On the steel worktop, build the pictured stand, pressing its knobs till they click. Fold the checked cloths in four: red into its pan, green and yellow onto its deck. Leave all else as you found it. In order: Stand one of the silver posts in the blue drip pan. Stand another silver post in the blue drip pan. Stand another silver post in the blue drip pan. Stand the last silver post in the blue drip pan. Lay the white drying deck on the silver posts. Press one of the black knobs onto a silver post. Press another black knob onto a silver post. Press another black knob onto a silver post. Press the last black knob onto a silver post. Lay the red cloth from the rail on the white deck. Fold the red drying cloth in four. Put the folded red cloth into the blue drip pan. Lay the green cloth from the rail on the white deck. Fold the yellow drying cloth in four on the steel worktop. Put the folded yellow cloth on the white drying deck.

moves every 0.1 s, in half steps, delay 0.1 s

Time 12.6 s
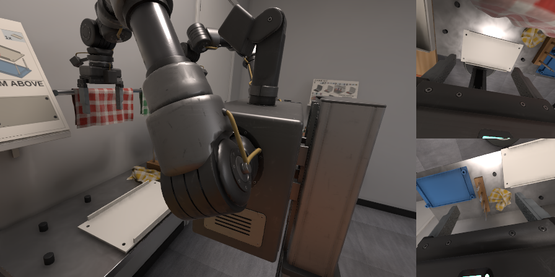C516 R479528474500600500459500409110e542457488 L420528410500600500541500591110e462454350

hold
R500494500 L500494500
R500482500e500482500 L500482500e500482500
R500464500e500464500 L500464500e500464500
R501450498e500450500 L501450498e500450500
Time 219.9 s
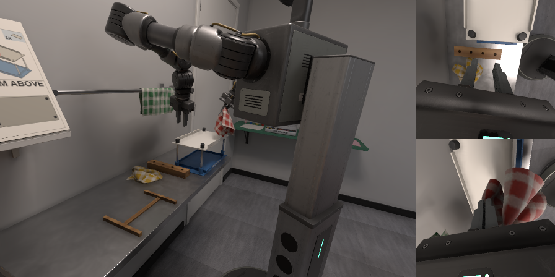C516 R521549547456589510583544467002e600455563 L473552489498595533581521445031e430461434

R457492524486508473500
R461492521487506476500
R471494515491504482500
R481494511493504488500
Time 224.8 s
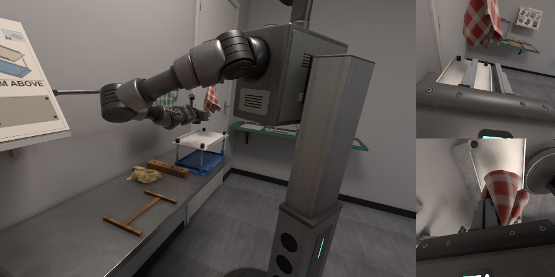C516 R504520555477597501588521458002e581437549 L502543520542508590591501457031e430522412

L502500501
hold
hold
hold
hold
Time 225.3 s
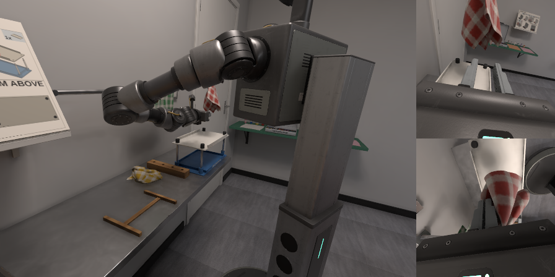C516 R504520555477597501588521458002e581437548 L502543520542506590591500458031e431524412

hold
hold
hold
hold
hold
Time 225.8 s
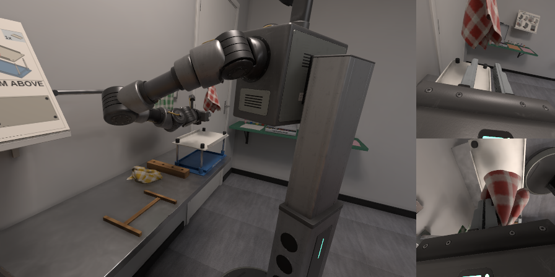C516 R504520555477597501588521458002e581437548 L502543520542506590591500458031e431524412

hold
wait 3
R500500500498502499500e496494494 L502498501501500498500
R500500500498504499500 L502498501501498498500
R502498501500508500500 L504498502502496496500
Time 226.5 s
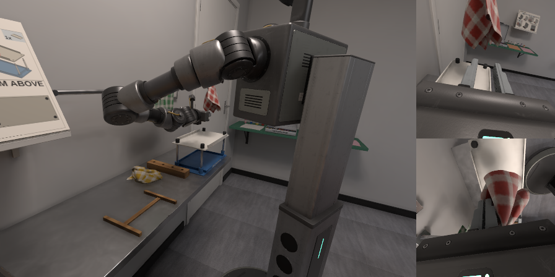C516 R504520555477597501588521458002e581437548 L502543520542505590591500458031e431524412

R504498502500512500500 L504498500502496496500
R505498503500516500500 L507498503503494495500
R505500503500518500500 L507496503503492493497
R504500502500520500500 L507498503503492493500
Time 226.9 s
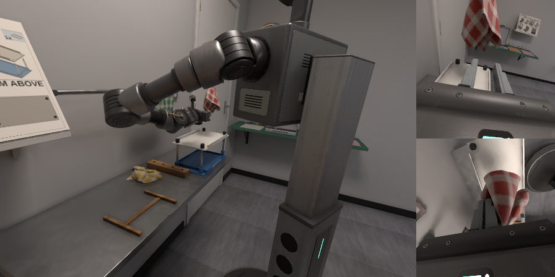C516 R504520556477597502585521451002e581436548 L503542521540503592592498460031e432526412

R504500502501518498500 L505496503505492494500
R504500502501518498500 L507496503503492493500
R504500502500520500500 L507496503503492493500
R505500503500520500500 L507496503503492495500
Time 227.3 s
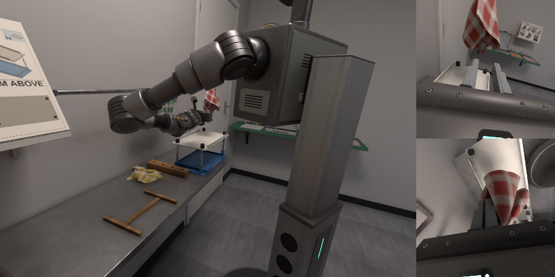C516 R505520556478597506578521441002e581436548 L504542521535499594594495465028e435531413

R505500503500520500500 L507496503503490495500
R505500503500518500500 L509496504503490493500
R504500502500518500500 L507496503505492494500
R504500502500518500500 L507498503505492494500
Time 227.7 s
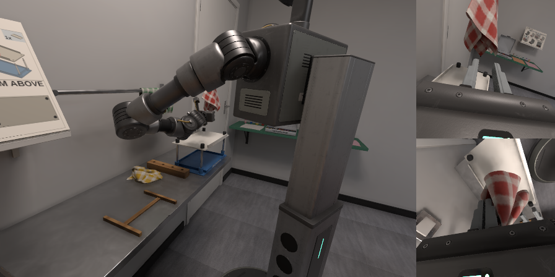C516 R506520557479597508569521431002e581437548 L506541522529496596595491471028e439536414

R504500502500520500500 L507496503503492493500
R505500503500520500500 L507498503503492493500
R505500503500520500500 L505496504503492493500
R505500503500520500500 L507498503503492493500
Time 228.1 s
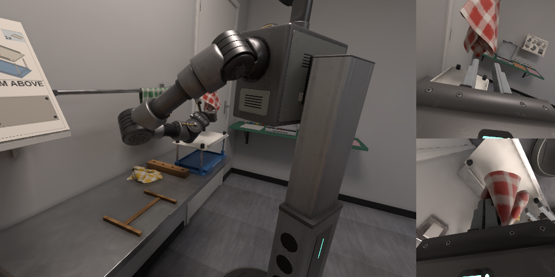C516 R507520557480597511560521423002e581437548 L507540523523492597596487476028e443541415

R504500502500518500500 L507496503503492493500
R504498502500518500500 L507496503503492495500
R504498502500520500500 L507496503503490495500
R505500503500520500500 L507496503503490493500
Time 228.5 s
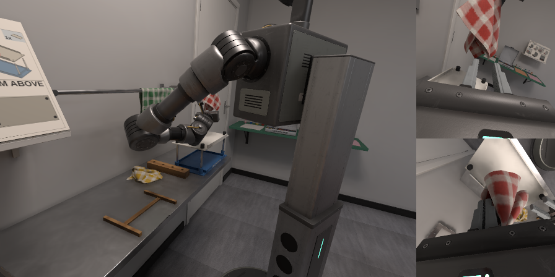C516 R507520558482597514549521416002e580437548 L508540524518489598597484480028e447546416

R505500503500518500500 L508498502503492493500
R505500503500516500500 L505496503504494495500
R504500502500516500500 L505498503504494495500
R503500499500512500500e496494494
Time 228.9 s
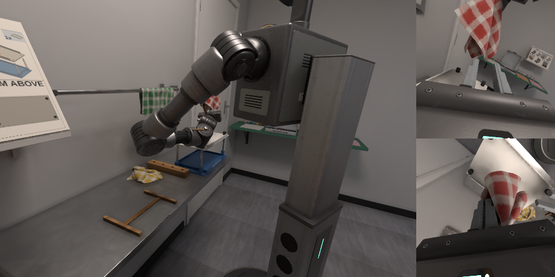C516 R508520558484597516538521410002e580437548 L509539524512486598597480485028e452551417

R503498499500508500500 L502500501501496498500
L500498500501498498500
hold
hold
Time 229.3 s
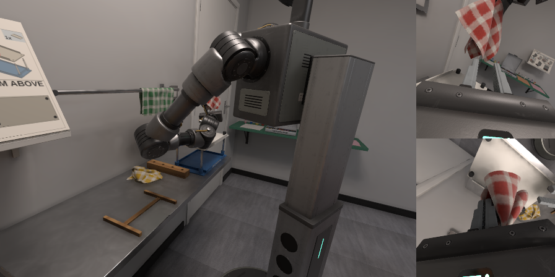C516 R509520558485597517533521408002e579437547 L510539524509485598597478488028e455553418

hold
hold
R500500500
hold
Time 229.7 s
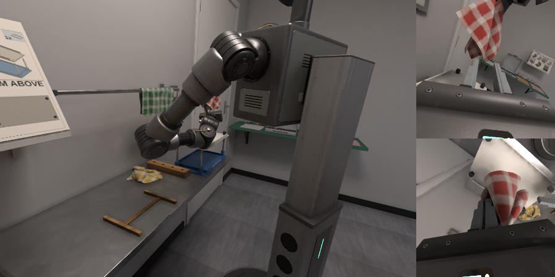C516 R509520558485597517533521408002e579437547 L510539525509485598597478488028e455553418

R500500500 L502498501
L500498504
L499498511e498492514
L498498519
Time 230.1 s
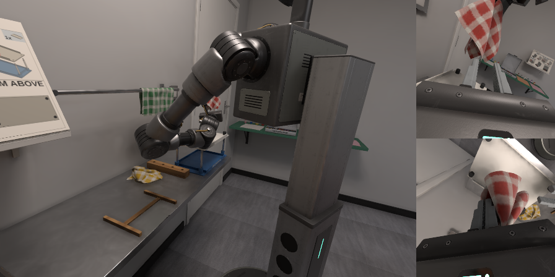C516 R509520558485597517533521408002e579437547 L510539525509484598597478488028e455553418

L497498525
L498498532
L499496535
L501494534
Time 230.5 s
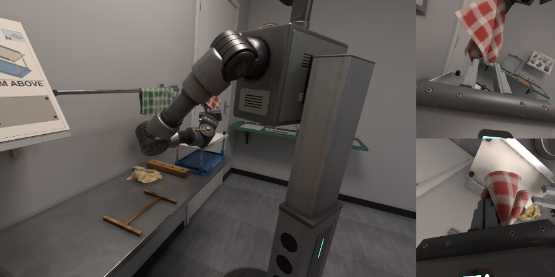C516 R509520558485597517533521408002e579437547 L509539529509484598597478488028e455551422

L500494531
L502494532
L501494529
L502498523
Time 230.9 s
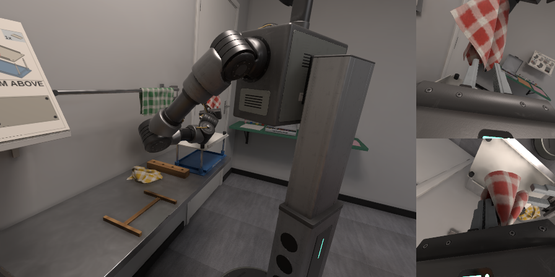C516 R509520558485597517533521408002e579437547 L509537536509484598597478487028e456550427

L501498516
L501498507
hold
hold
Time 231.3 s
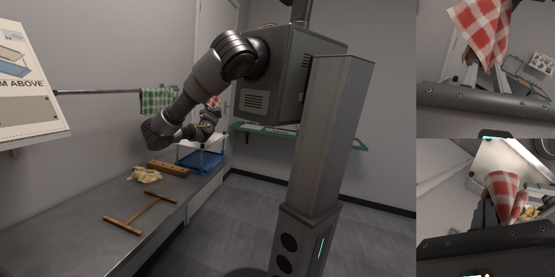C516 R509520558485597517533521408002e579437547 L510537540509484598597478488028e456550430

hold
L500500500500500500494
hold
hold
L500500500500500500494
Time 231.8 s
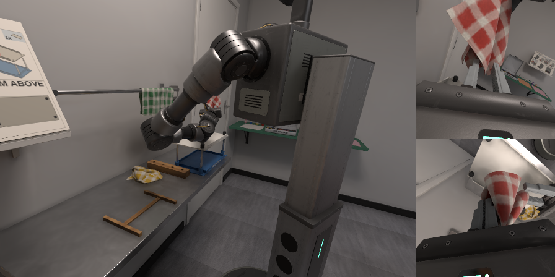C516 R509520558485597517533521408002e579437547 L510537540509484598597478487022e456550430

hold
L500500500500500500494
hold
L500500500500500500497
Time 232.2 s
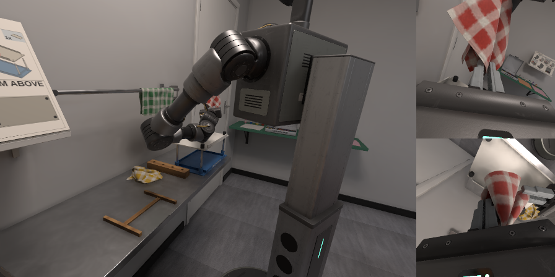C516 R509520558485597517533521408002e579437547 L510537540509485598597478487009e456550430

hold
L501500498500500500497
hold
hold
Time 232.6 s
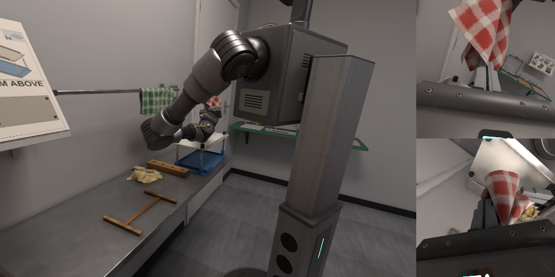C516 R509520558485597517533521408002e579437547 L510537540509484598597478487002e456550430

L500500500500500500504
hold
hold
L500498500
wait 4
L499498497496500503500
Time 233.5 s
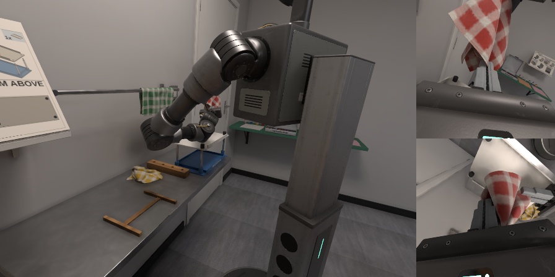C516 R509520558485597517533521408002e579437547 L510537540509485598597478487002e456550430

L499496497494502504500
L498490495488502507500
L498486490484504510500e463462507
L495482487478506514500
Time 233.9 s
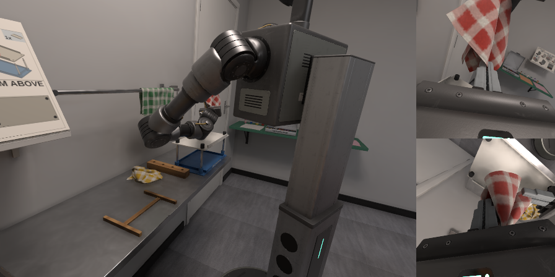C516 R509520558485597517533521408002e579437547 L509536539510490599597481488002e454548430

L494482486475508515500
L494478486474508517500
L494478484474508517500
L494478484474508517500
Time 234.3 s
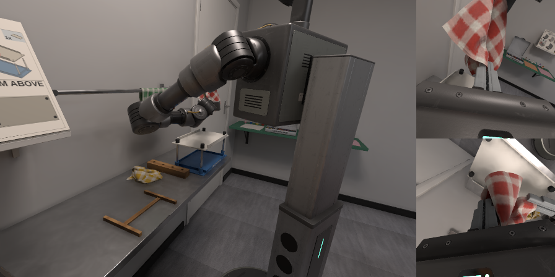C516 R509520558485597517533521408002e579437547 L508532536515508599598488486002e444536432

L494480484473508516500
L494480484472508517500
L493480481472508517500
L493480481472508517500
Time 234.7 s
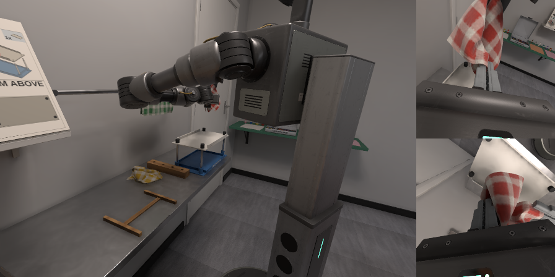C516 R509520558485597517533521408002e579437547 L507528533518526595598497482002e434515436

L493480483472508517500
L493480483472508517500e510326540
L491480482472506517500
L492480480472506517500
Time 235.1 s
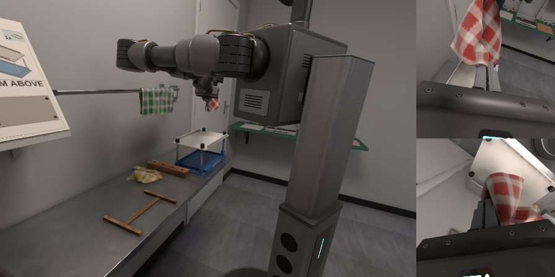C516 R509520558485597517533521408002e579437547 L505524529519544588597504477002e431484443

L492480480470506517500
L492480480470508517500
L492478480472508517500
L493480481475506515500
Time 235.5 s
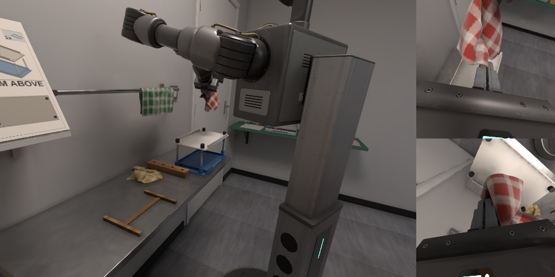C516 R509520558485597517533521408002e579437547 L503519526517562577595510471002e437459447

L493482483479504512500
L494486488484504510500
L496492494490504506500
L499496497
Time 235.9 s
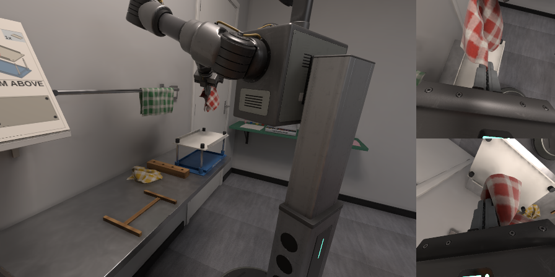C516 R509520558485597517533521408002e579437547 L502516523513573567593514467002e441447447

L501498498497500501500
hold
hold
hold
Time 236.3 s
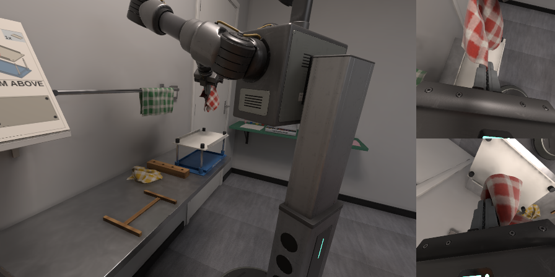C516 R509520558485597517533521408002e579437547 L502516522513574566593514466002e442445447

hold
R500500500500500500538
hold
hold
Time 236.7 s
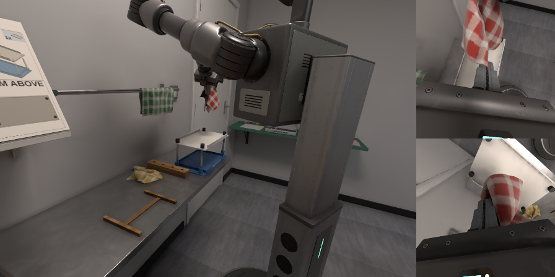C516 R509520558485597517533521408007e579437547 L502516523513574566593514466002e442445447

hold
hold
hold
hold
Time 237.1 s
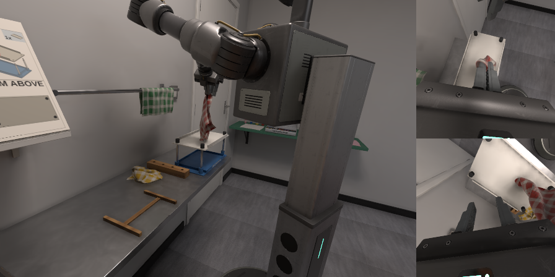C516 R509520558485597517533521408040e579437547 L502516523513574566593514466002e442445447

hold
hold
L500500500
hold
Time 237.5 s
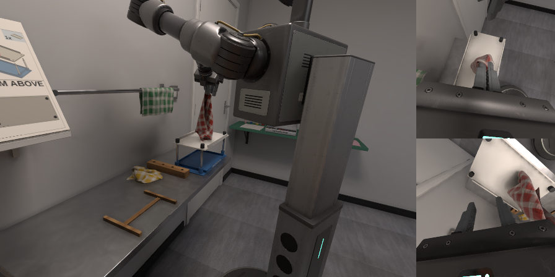C516 R509520558485597517533521408040e579437547 L502516523513574566593514466002e442445447

hold
hold
hold
hold
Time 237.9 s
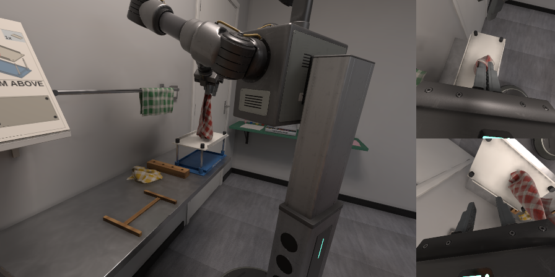C516 R509520558485597517533521408040e579437547 L502516523513574566593514466002e442445447

hold
hold
hold
hold
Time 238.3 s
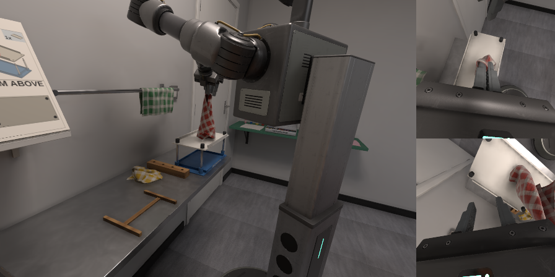C516 R509520558485597517533521408040e579437547 L502516523513574566593514466002e442445447

hold
hold
hold
hold
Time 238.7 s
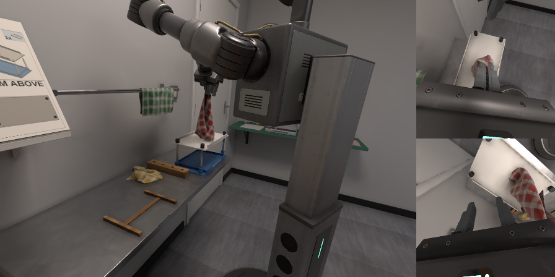C516 R509520558485597517533521408040e579437547 L502516523513574566593514466002e442445447

hold
hold
hold
hold
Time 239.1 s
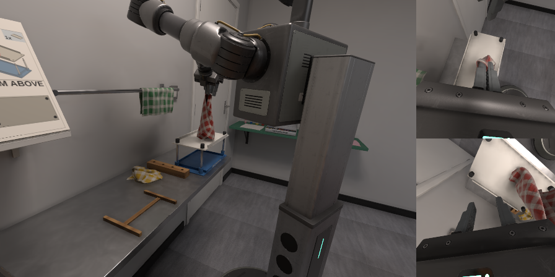C516 R509520558485597517533521408040e579437547 L502516523513574566593514466002e442445447

hold
hold
hold
hold
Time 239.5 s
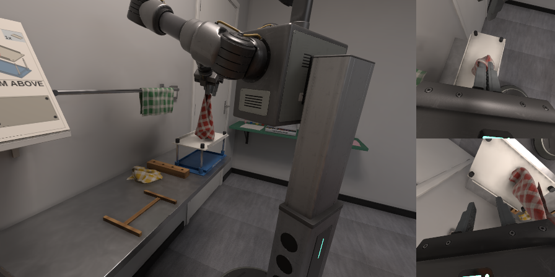C516 R509520558485597517533521408040e579437547 L502516523513574566593514466002e442445447

hold
hold
hold
hold
